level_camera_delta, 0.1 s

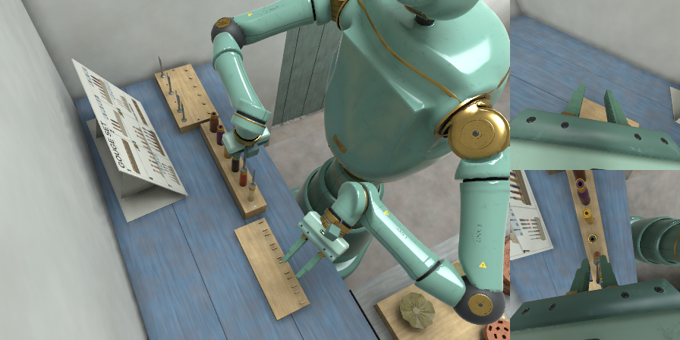R 17 861 584, -7 98 20, 90 -3 44, 20. L 142 849 271, -61 60 -52, -65 -1 76, 36. Base. Camera 1814, 5 85 52, 100 -6 0

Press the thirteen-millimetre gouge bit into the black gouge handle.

R477501534498500499500 L500500500 B500500500
